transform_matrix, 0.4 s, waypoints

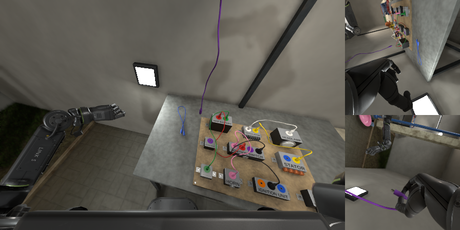R 482 -95 621, 84 27 -47, -28 96 4, 1, tips 15 30 90, 15 49 91, 5 38 52, -9 36 47, -18 36 42. L 492 260 219, 86 -13 -50, 15 99 0, 32, tips 12 -9 91, 13 -70 92, 6 -37 62, -8 -34 55, -18 -32 50. Base. Head 0 50. Camera 130 1 621, 64 0 -77, 0 -100 0
right matrix: -0.462 -0.284 0.840 0.482 -0.101 0.958 0.268 -0.095 -0.881 0.039 -0.471 0.621; gripper: 0.001; thumb: 0.015 0.030 0.090; index: 0.015 0.049 0.091; middle: 0.005 0.038 0.052; ring: -0.009 0.036 0.047; little: -0.018 0.036 0.042
left matrix: -0.489 0.152 0.859 0.492 0.078 0.988 -0.130 0.260 -0.869 0.004 -0.495 0.219; gripper: 0.032; thumb: 0.012 -0.009 0.091; index: 0.013 -0.070 0.092; middle: 0.006 -0.037 0.062; ring: -0.008 -0.034 0.055; little: -0.018 -0.032 0.050
base: 0.000 0.000 0.000
head: 0.001 0.873

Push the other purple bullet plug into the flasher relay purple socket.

right matrix: -0.471 -0.282 0.836 0.482 -0.096 0.958 0.269 -0.096 -0.877 0.046 -0.478 0.620; gripper: 0.000; thumb: 0.016 0.037 0.086; index: 0.016 0.042 0.088; ring: -0.009 0.035 0.047
left matrix: -0.488 0.152 0.860 0.492 0.079 0.988 -0.131 0.261 -0.870 0.004 -0.494 0.219; gripper: 0.031; thumb: 0.013 -0.009 0.091
head: -0.002 0.874
